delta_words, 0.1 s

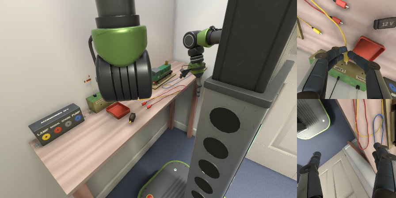R 209 380 702, -7 94 32, -39 -32 86, 126, tips 0 -75 146, 12 74 147, -12 74 147. L -130 381 620, -2 95 32, -44 27 -86, 3, tips 0 11 145, 12 -7 146, -12 -12 148. Base. Camera 464, -3 55 83, 100 5 0

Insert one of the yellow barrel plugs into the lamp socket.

R right 0i500500500m500500500 L left 8 down 10 away 12 tipnear 8 cw 9 tipleft 2 close 3t500488495i500507497m500513495 B500500500
